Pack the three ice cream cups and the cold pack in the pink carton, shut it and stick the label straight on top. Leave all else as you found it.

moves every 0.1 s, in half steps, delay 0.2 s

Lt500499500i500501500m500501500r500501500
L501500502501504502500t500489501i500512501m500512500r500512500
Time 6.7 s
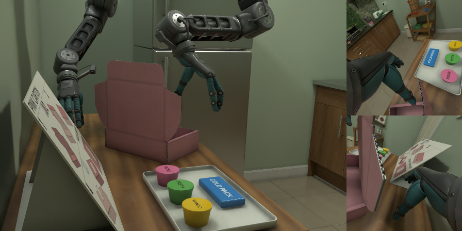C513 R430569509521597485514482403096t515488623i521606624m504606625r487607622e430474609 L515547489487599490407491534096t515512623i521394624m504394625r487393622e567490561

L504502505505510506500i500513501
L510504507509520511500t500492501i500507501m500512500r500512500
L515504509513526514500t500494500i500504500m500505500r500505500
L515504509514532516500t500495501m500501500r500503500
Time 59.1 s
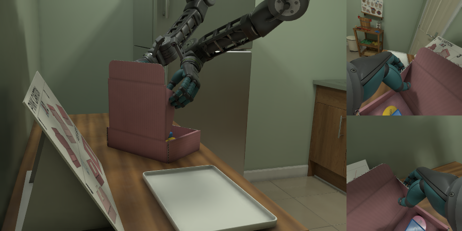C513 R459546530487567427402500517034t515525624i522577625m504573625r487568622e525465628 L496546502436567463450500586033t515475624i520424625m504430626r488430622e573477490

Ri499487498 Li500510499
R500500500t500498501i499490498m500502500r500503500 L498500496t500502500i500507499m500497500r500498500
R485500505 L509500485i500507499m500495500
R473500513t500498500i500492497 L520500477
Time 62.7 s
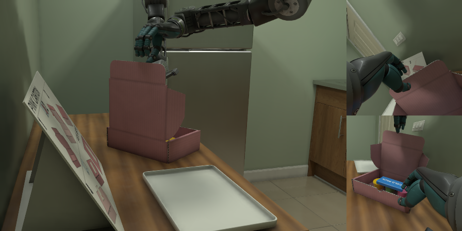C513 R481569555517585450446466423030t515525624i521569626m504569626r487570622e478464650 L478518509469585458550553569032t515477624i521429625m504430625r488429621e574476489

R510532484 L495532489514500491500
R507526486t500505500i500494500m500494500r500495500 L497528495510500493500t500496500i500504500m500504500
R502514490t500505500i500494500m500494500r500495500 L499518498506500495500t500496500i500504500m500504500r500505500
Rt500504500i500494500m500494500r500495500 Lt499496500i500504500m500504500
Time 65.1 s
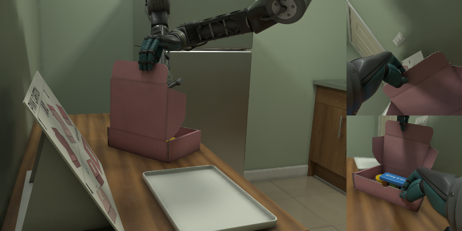C513 R484577551516585450446466424000t517542624i521554625m507552626r487550622e482471643 L479526509463579451548562563000t515460623i520448625m502447625r487446622e572479486

L505516506471498522500
L505520506472500521500
L506528508477500517500
L506536508482500513500
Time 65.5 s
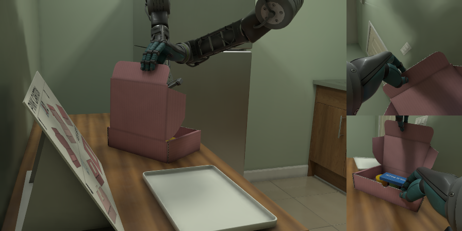C513 R484577551516585450445466424000t517542624i521554625m507552626r487550622e482471643 L480527510452560436536580548000t515459623i522447625m502447625r487446622e566482488

L505540506488498508500t504470484m503513493
L505542506494498505500t503478489i497516492m502510495r501507497
Rt502534481m498487493 L509536505500498500500t501492497i499505498m500503499r500502500
L514532502505500496500t500500499i501498500m498499500r500497501
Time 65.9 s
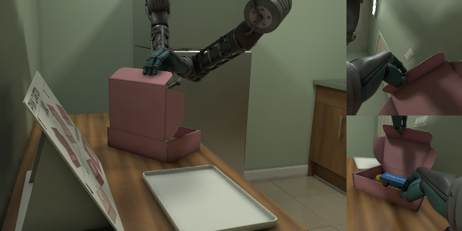C513 R484577551516585450445466424000t517541624i521554625m507552626r487550622e482471643 L481532512447548430529588538000t515458623i522447625m504446625r487446622e560485491

L515528500506500495500t501501500i504496501m499496501r500494501
L513526499t500503499i502495500m499496499r500493500
L505522497503498497500t500514500i500488499m500490499r500488499e488506499
Ri498481491m497486492r502493497 L504522498t500516501i500488499m501489499r500489499e484510494
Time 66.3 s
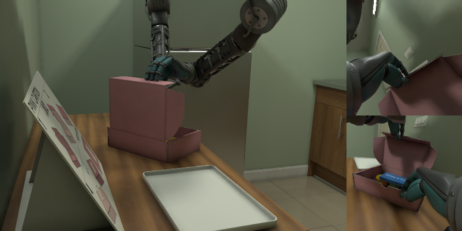C513 R484577551516585450445466424000t517541624i521554625m508552626r487550622e482471643 L483536514447549430529587539006t515462623i522442626m502440627r487442623e557485493

L504520498t500511501i499489499m502491498r501491499e484510494
L504520498t500503501i498495499m502496498e485508496
Rm501488493 L501520497m503500498e485506496
L501520497i498502499m503503499e485508496
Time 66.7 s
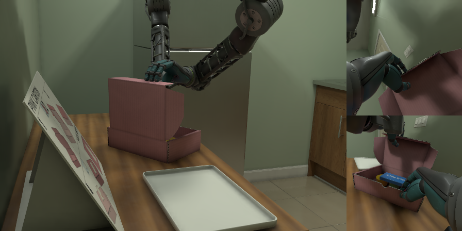C513 R484577551516585450445466424000t517542624i523554625m503551626r488550622e482471643 L484540514448549430529587539034t515476624i522427625m502426625r487429621e555487493

Li499504500m502506500r500503500e489504496
Li499506500m501508500
Li500506501m500509500r500504500
Li500507500m500510499
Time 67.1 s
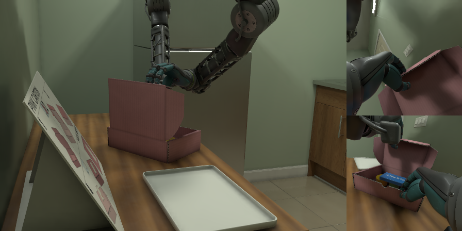C513 R484577551516585450445466424000t517541624i523554625m506552626r488550622e482471643 L484542514448549430529587539034t515474624i520426625m505424625r488428621e552488493

Li501506500m500511499
Li501506500m500511498
Lm500511498
Li500504500
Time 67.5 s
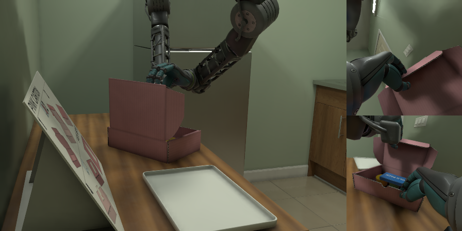C513 R484577551516585450445466424000t517541624i523554625m506552626r488550622e482471643 L484542514448549430529587539030t515474624i521431625m505428626r488432621e552488493

Lm499510498r500499500
hold
Lm499509497
Li500501499
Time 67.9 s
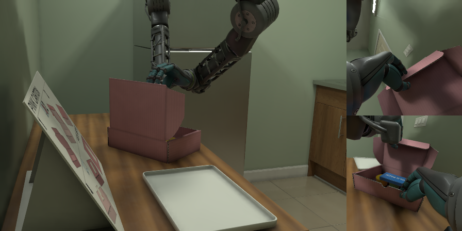C513 R484577551516585450445466424000t517541624i523554625m506552626r488550622e482471643 L484542514448549430529587539027t515474624i521434626m505431626r488432621e552488493

L503504501t500509500i500491499m500500498r500492500
L509496511t500511500i500485499m500495499r500489500
L520486524t500510500i500486500m500492499
L526478532i500493501m500493500
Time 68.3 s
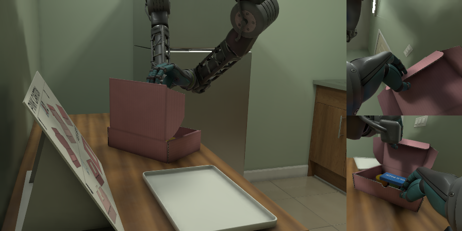C513 R484577551516585450445466424000t517541624i523554625m506552626r488550622e482471643 L485542514448549430529587539032t515478624i521431625m504431625r488427621e552488493

Rt501521491i498488495m499492496r500496498 L529472535m500495500e526480519
Rt500504499i499498499m500499499r500499500 L532466531504502498500m500497500
Rt500498500i500502500m500502500r500502500 L536462521509506496500m500498500
Rt500497500i500504500m501504500r501504500 L537460498519514493500
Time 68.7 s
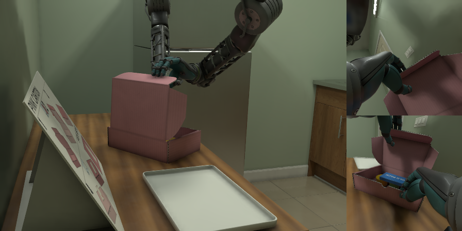C513 R484577551516585450445466424000t517541624i523555625m505552626r488550622e482471643 L490537521448550431530587540050t515485624i521420626m504421625r488420621e555486496

Rt500493500i501508500m501508499r500511499 L537460481526520490500m500500501e585470432
Rt499486500i500514500m500514499r500512499 L536462468529522491500
R500494504t499490500i499509500m499510499r500509499 L533466463529522491500
R495478513t499483500i498516500m498517500r500518500 L527474453529522491500
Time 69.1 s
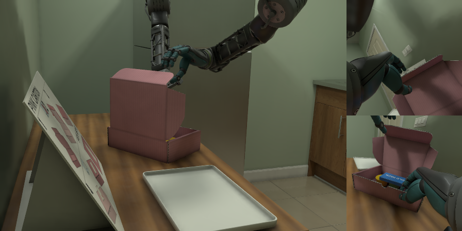C513 R484577551516585450445466424008t517536624i523560625m506558626r488557622e482471644 L497529520445562444539578548051t515486624i521420626m504420625r488420621e568481489

R488462521t499486500m499515500r500514501 L521484444529522491500
R479450525501496497500m499512500r500512501 L514496441529522491500
R460442523504492494500r499507500 L509504443529522491500
R437436516507486490500 L503506450528520489500
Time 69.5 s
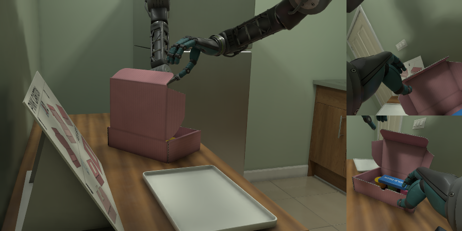C513 R483572554516585450445466424044t515518624i522577625m505577625r488575622e481468647 L502525511443576468553564556050t515486624i521420626m504421626r488420621e581473468

R420432508508482488500 L500508456528520489500
R413432503507478486500 L498510457531522490500
R418436503507480486500 L498512457529520491500e478468400
R431448499506482489500 L498510461523516492500
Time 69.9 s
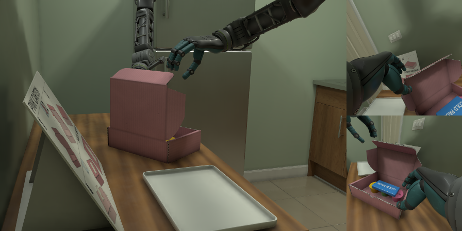C513 R470559557527586456451473417050t515514624i521579625m504579625r487580622e467456654 L503527503446584493566547559050t515486624i521420626m504421626r488420621e583466447

R444458497505486491500e433458493 L497510470519514493500
R450464492505486491500e445466490 L498510472517514494500
R453466484505486491500e447474485 L498510472515512495500
R453470475505488491500e444480479 L498510472515510495500
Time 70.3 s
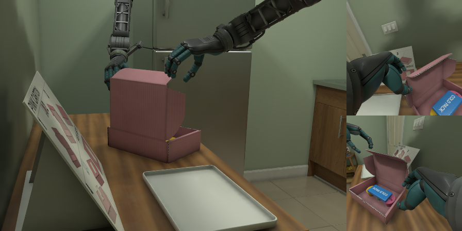C513 R457548557538585464460480410050t515514624i521579625m504579625r487580622e447445654 L503529496451586513575533557050t515486624i521420626m504421626r488420621e579460430

R459474473505488491500e447484476 L499510474515510495500
R459474468506486489500e447488471 L498512472515512495500
R453474451508482488500e440496460 L495516465519514493500
R448476431509480485500e427506441 L492520455523518492500
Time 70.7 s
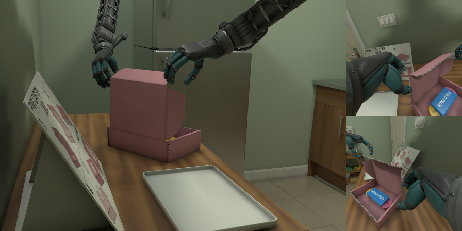C513 R449542553546584471468485406050t515514624i521579625m504579625r487580622e437441650 L503531491456586527580524554050t515486624i521420626m504421626r488420621e575454419

R451480413509478485500e417512420 L493522446526520490500
R460488404509478485500e416516404 L492524444528520489500
R471494414508480490500e431516408 L493522452524518491500
R480498432507486492500 L494518463519514493500
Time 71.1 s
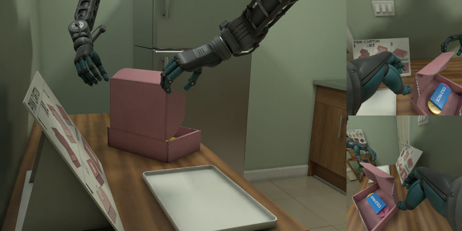C513 R440538539558580484482493402050t515514624i521579625m504579625r487580622e423442639 L502535483466582546588511547050t515486624i521420626m504421626r488420621e567446408

R490498463505492496500 L499510478511508495500
R497500484501498497500 L500504491505504497500
R501500497
hold
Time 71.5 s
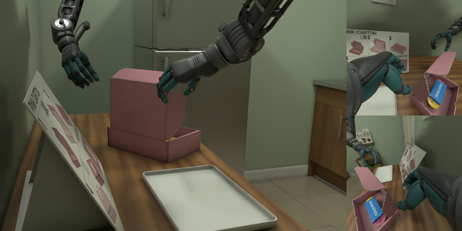C513 R436537527563577493490498400050t515514624i521579625m504579625r487580622e412444624 L501538476474578557592502540050t515486624i521420626m504421626r488420621e562439401

L498500501
R508510498 L494510511
R522526499 L490524522
R535538499 L487536534
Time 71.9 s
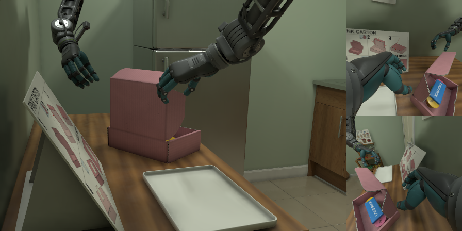C513 R436537527563577492490498401050t515514624i521579625m504579625r487580622e412444624 L501538477474577558592502539050t515486624i521420626m504421626r488420621e561438401

R541542499502500499500t500504500i500498500m500498500r500498500 L483542539t500498500i500503500m500503500r500502500
R542536496t500506500m500499500r500495500 L483536541500502500500t500494499i500504499m500502499r500505500
R537526498t500502500i500499500r500498500 L486526537t500499500i500502500m500502500r500501500
R533514500498500501500t500507499i500496500m500498500r500496500 L489514534t500493499i500505499m500503499r500503500
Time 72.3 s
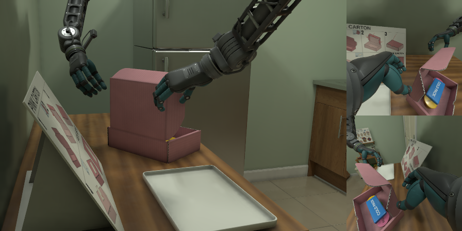C513 R443545527564577492490499401047t515516624i521578625m504579625r487579622e413449622 L498545484474577558592502539048t515485624i521422626m504422626r488421621e564447406

R531508501t501516497i499490499m500495499 L491508533498500501500t500500501i500501500m500501500r500501500
R534504502498500501500t502525494i499486498m500492499 L492504530t500493500i500504500m500502500r500502500
R534502502497500503500t501497501i500501500m500498500 L495502531498500501500t502484497i500509499m500504499
R533504505t502488502i500506501 L495502533496500502500t501500500i501500500m500501500
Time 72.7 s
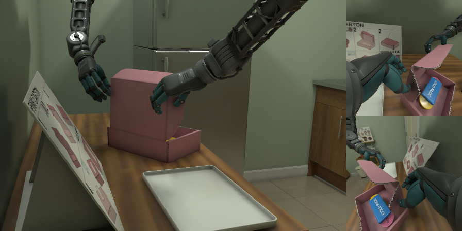C513 R450548527563577492490498401032t514526623i521571625m504575625r487575622e414452621 L496548491474577558592502539041t514481624i521426625m504424625r488424621e565455412

R535506508495500503500t502482503 L497504532495500503500i500498500
R534510515489500505500t504488501 L504508533492500506500t503507501m500499501
R534514526484500509500 L513514538487500510500t504503501
R533520533482500513500t505498501 L521520541483500515500t505501500
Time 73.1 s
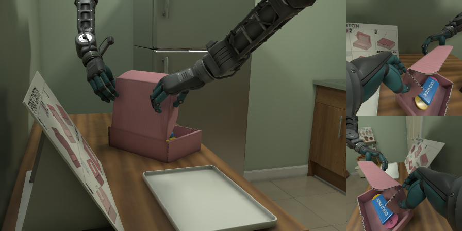C513 R456549528561578490490494401042t512517624i521574625m504574625r487575622e416453622 L495549496473579555592505538040t512481624i521427625m504426625r488425621e567459416

R528524533481502515500t504501500 L524524537481498515500t505500500
R526528532481502515500t501505500i500498500r500495500 L524528533479498516500t504498500
R523532531480500514500t500511499i500496500m500498500 L523530531481500515500t503500500i500499500
R520534528480500514500t498510499i500495499 L520530528483500515500t500495500i500502500m500501500r500506500
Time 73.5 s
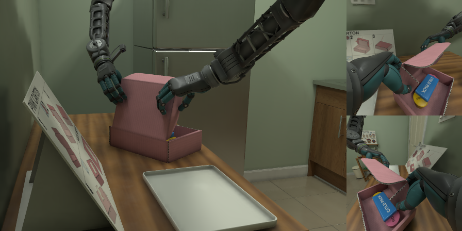C513 R461553533554582479491481402048t516512625i521575625m504574625r487575622e427459632 L499553503465582546591518537043t515484624i521425625m504426625r488425621e569465424

R515532524482500513500t499509499 L518530525482500513500t499491499i500505499m500503499
R514530520484500512500i500493499m500498500r500498500 L514530520484500512500t499487498i500508499
R510530517485500511500i500495500 L510530517485500511500t500492499i500506500
R509530514487500510500t502506500i500495500r500498500 L509530514487500510500t501496499i500504500
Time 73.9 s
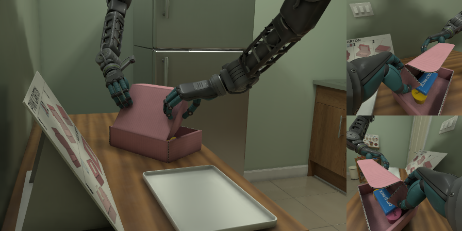C513 R465559538547583468493468406040t514518624i521574625m504572625r487570622e442464639 L503559508457583535589532534040t515481624i521425625m504427625r488430621e571471433

R509528511489500509500m500499500 L510528513486500509500t502499500i500502500m500499500
R506520508493502508500r500498500 L506520508492500506500t502500500i500501500
Rt502504500 L502510504496500502500t502500500i499500500m500499501
Rt502503500i500498500 Lt503500500i499500500
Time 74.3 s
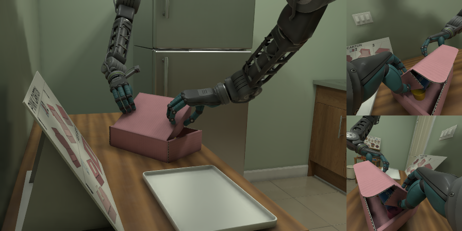C513 R467564540541582461496459409038t514519625i521572625m504572625r487568622e450468640 L504564511451583527586541530037t513480624i521427625m504428624r488431621e571475440

R499502498500500500500t502502500i500499500m500499500 Lt503500501i499499500
L500502500t503500500
Rt502502500 Lt502500500m500499500
hold
